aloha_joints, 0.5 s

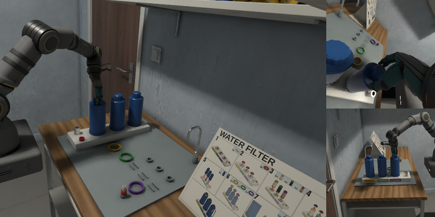R joints -2 34 33 83 -40 99 148, 454 93 219, 0 0 -100, -31 -95 0, 54, tips 12 6 105, 20 73 105, 5 72 106. Torso joints 573. Base. Camera 66 -805 608, 61 69 -39, 78 -62 12
[-0.028, 0.600, 0.576, 1.454, -0.691, 1.733, 2.575, 0.67, 0.012, 0.006, 0.105, 0.020, 0.073, 0.105, 0.005, 0.072, 0.106, 0.573, 0.000, 0.000, 0.000]

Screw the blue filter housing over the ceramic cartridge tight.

[0.081, 0.339, 0.665, 1.825, -0.877, 1.320, 2.091, 0.65, 0.013, 0.007, 0.105, 0.020, 0.072, 0.105, 0.005, 0.072, 0.106, 0.573, 0.000, 0.000, 0.000]
